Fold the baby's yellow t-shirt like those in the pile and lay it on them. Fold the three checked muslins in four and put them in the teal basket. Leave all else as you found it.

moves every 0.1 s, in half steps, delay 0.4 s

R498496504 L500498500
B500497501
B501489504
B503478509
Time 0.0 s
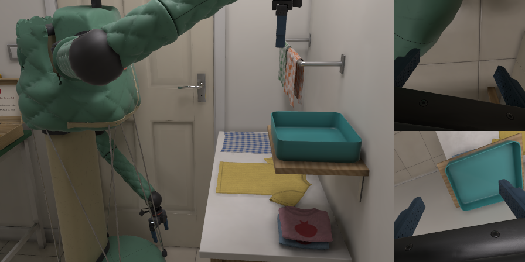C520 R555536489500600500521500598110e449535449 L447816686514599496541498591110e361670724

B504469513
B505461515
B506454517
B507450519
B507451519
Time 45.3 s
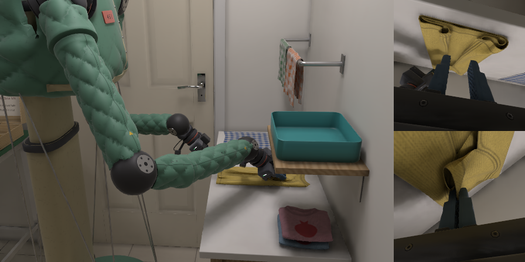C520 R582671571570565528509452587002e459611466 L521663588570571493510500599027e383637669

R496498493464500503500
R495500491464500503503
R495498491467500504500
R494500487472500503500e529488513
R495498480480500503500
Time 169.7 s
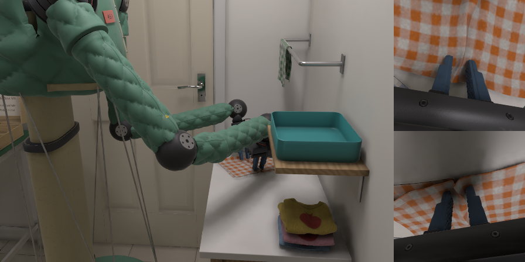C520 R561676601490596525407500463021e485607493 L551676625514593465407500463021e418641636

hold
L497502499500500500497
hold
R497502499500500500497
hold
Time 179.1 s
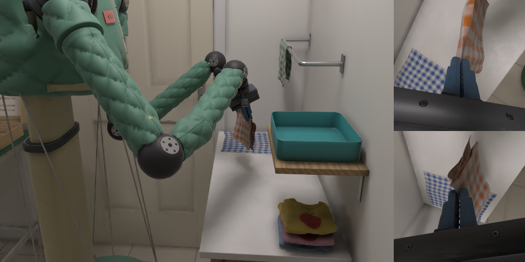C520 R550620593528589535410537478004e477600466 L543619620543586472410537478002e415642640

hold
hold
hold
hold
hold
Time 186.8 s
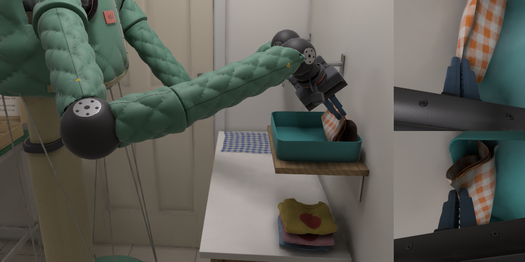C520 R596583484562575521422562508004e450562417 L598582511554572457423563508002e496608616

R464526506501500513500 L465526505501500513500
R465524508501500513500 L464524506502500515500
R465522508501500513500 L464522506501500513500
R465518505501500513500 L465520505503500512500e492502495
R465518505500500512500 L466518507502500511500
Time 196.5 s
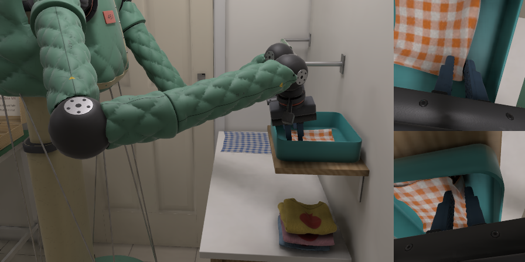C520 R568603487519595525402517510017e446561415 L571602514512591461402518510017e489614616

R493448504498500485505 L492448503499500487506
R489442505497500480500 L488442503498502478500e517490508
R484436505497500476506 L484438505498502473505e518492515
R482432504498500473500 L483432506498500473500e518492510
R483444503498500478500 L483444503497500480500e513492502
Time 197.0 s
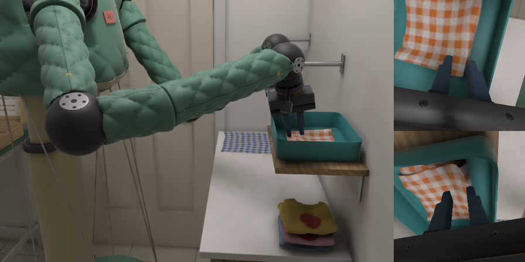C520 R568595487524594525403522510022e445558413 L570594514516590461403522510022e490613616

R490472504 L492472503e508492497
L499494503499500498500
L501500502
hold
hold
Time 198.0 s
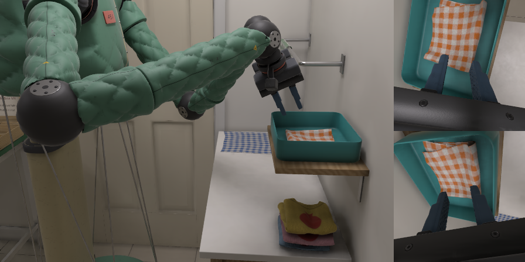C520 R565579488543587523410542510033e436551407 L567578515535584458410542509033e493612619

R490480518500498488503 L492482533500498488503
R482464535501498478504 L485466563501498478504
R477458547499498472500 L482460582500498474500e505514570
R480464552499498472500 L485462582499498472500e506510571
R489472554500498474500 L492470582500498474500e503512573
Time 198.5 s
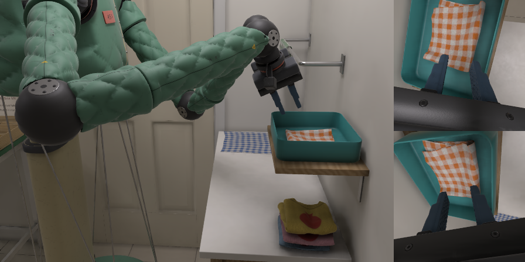C520 R564578488543587523410542510033e436551407 L566578515535584458410542509033e493612619

R498480553500498477505 L498480581502498477505e499510571
R500486554500498481500 L504488582503496482500e497508572
R502490557501498483500 L506490586504494483500e495508571
R501490563502496485500 L504490587502494485500e492506571
R502490567501498486505 L505488591502494485505e491506574
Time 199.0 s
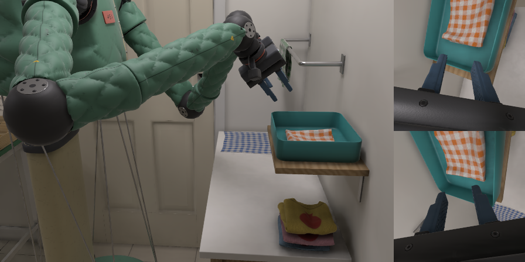C520 R560570499561576524421561508037e432551406 L563570533554574460421561508037e492616637

R501490570501498486500 L504490594505494485500e488504576
R504490575501498486503 L505492596505494485503e486502579
R505492577501498486500 L508492596503494486500e482500582
R506494574501498486500 L510494592503494486500e478500579
R502496548 L506496560e487498551
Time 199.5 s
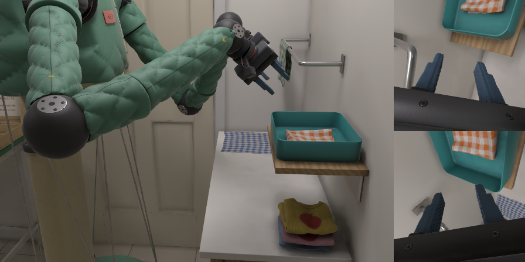C520 R561568514571565526431572507047e438561412 L565567556566566464431573506047e490619658

R500496519 L500496523e499498517
Le503500498
hold
hold
hold
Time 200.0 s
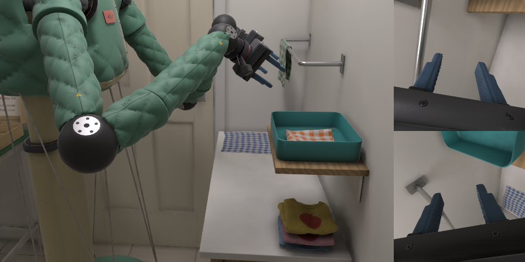C520 R563567532578557527440580506050e447573421 L567566578575559469440580506050e485619678

L500498507
R500498507 L500500507
hold
R498498501 L498498501
hold
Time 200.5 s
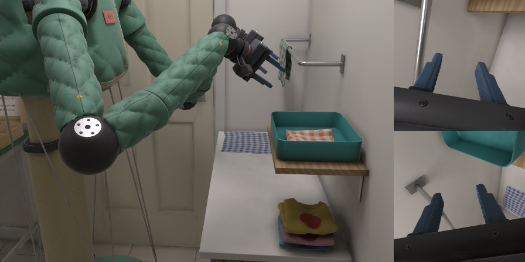C520 R563567531578557528440580506050e447573422 L567566578575559470440580506050e485619678

hold
Le493508485
Le476522458
Le464532438
Le461534430
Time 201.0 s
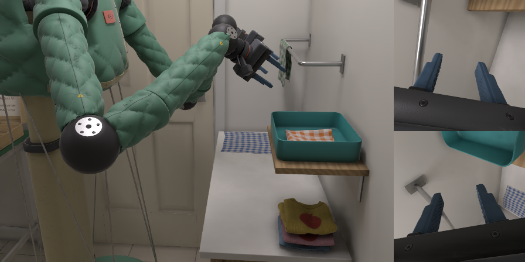C520 R563567532578557528440580506050e447573422 L568567578575559470440580506050e485619678

Le460532428
Le460528428
Le460524424
Le459520422
Le461516421
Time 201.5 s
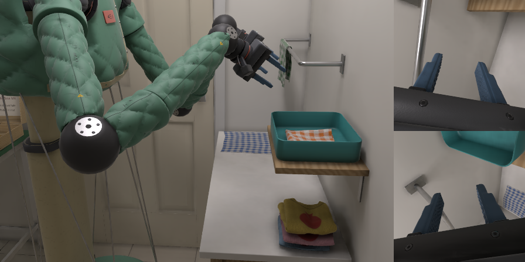C520 R563567532578557528440580506050e447573422 L567567578575559469440580506050e477625667

Le471512438
hold
hold
hold
R501494544500498496500 L503494550504494495500
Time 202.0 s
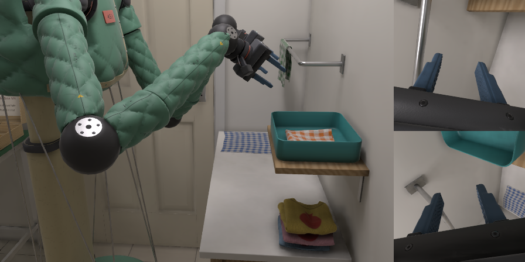C520 R563567532578557528440580506050e447573422 L567567578575559469440580506050e466631648

R505490584500496493500 L505490596507488493500
R508488608502496492500 L506490621509486492500e497502568
R509486605502498492500 L509488617509486492500e500498568
R506486605501496494500 L509486617511484491500e499496567
R506484602501496494500 L507484611509484492500e498496562
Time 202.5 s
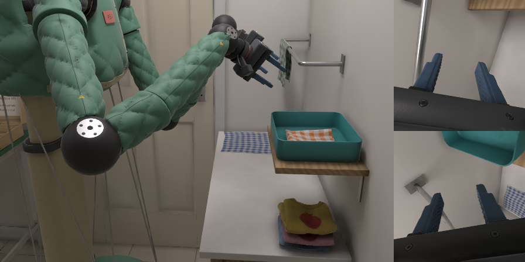C520 R563567534578556528441580506050e449575424 L568566581576558471441580506050e464632646

R506482602502498492500 L507484611509484492500e499494564
R505484603501498494500 L507482611510484494500e500492561
R505480607500498496500 L507480613511482495500e501490558
R507480613500498496500 L509480617510482496500e502488560
R507478613 L509480614510482496500e503488559
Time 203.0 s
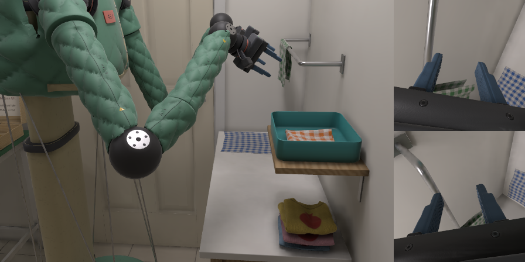C520 R566564562580550532445584505050e467588444 L570564612583554487446584505050e462633664

R509476610501500497500 L506476609511482495500e505486553
R506476605 L506474602510482496500e507484550
R506478593502498499500 L505476591508484497500e510484546
R501484556 L502484553506490499500e510490527
L499492517e507496507
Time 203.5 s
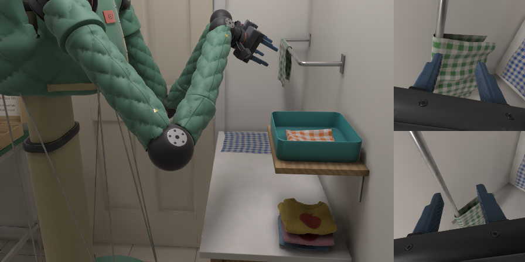C520 R568560590582547533449586505050e485595469 L573559642586551505449586505050e461630681

L497494495
R497496492
hold
hold
R497498499 L497498499
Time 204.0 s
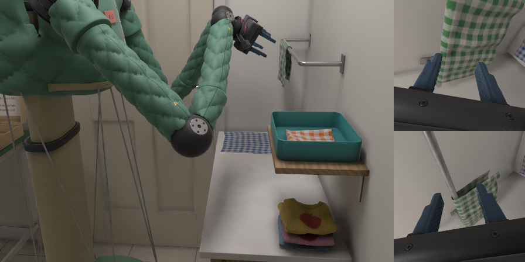C520 R570556609582546534449586505050e495595487 L575556661586549517450586505050e461628690

L497498495
hold
hold
hold
hold
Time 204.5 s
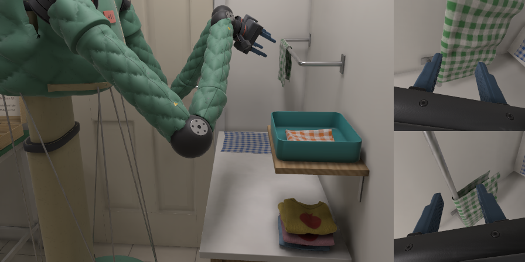C520 R570556609582546534449586505050e495595487 L575556660586549517450586505050e461628690

Le503502482
Le501512452
L498496497e501518429
L498496497e500518420
Le500516420
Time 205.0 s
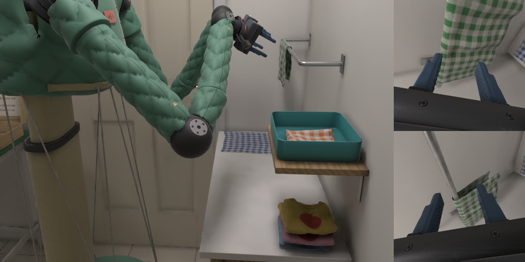C520 R570556608582546534449586505050e495595487 L575556660586549517450586505050e461628690

Le501514422
Le502510419
Le502506419
Le503504421
Le504502446
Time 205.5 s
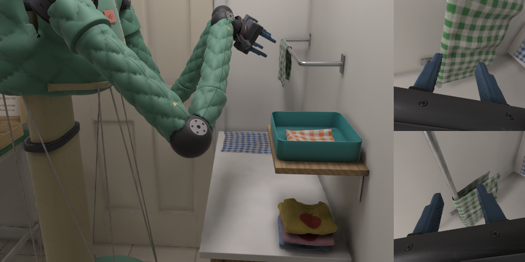C520 R570556608582546534449586505050e495595487 L575555660586549517450586505050e460632673

hold
hold
hold
R502482541 L501482539503496501500
R506466578499500503500 L506468574506492501500
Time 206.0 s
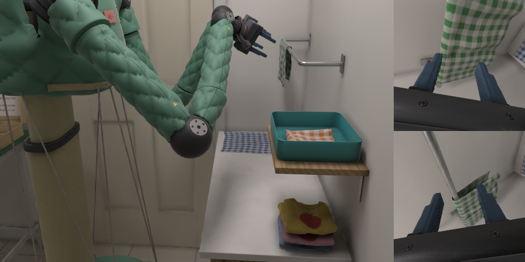C520 R570556608582546534449586505050e495595487 L575556660586549517450586505050e460634654

R512462599500500504500 L511464590507490503500
R512472589500500504500 L511474583505492504500e543478546
R511476578 L509476572505492504500e536480546
R509478567499500503500 L509478560507490503500e530482540
R508484551500500504500 L510482546507490503500
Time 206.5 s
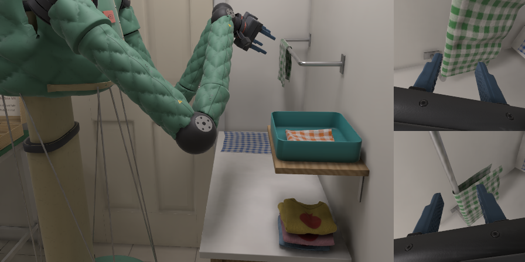C520 R571552616582547534449586505050e500594496 L575552667585549521449586505050e464632658

R512488542 L511488538507490503500
R514496531500500504500 L512494528505492504500
R517500527503500508500 L517500520504496507500
R523508519502500511500 L525508513504498510500
R528516515501500509500 L529516508504498510500
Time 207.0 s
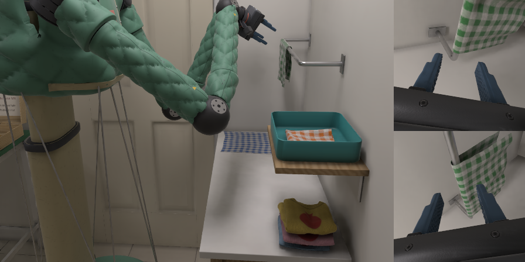C520 R575547637580550534445584505050e509589515 L579547686581551530446584505050e472628668

R536524508501500509500 L534522502502500511500
R536526501502500511500 L535524500501500509500e516490507
R522516498 L521514496501500506500
L505504497
hold
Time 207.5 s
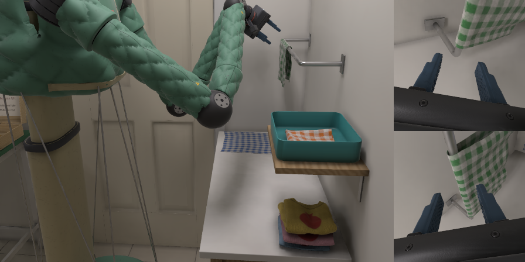C520 R581549644576555534440580506050e511587523 L586549691576555535440580506050e477625671

hold
hold
hold
R500496496 L500496496
hold
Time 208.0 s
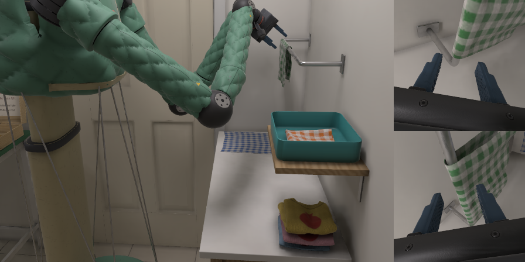C520 R587554644573558535436577506050e511587524 L591553691573558535436577507050e478624673

R497496495
hold
hold
hold
R506504499500500500497 L507504496500500500497
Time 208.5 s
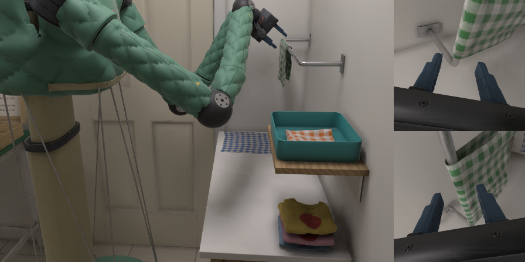C520 R587554644573558535436577506050e511587524 L591553691573558535436577507050e479624672

R515512498500500500495 L517512497
R521516496 L521516496
R521516496 L521516496
R520516497500500500497 L520516497
R517516497500500500495 L520516497499500498493
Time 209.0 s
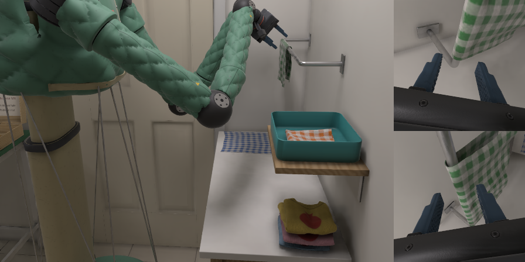C520 R588555644573559534436577506050e511587524 L592554691573558535436576506050e479624672

R517514497 L520514497
R517514497 L518514498
R511508498 L511506498
hold
L498496497
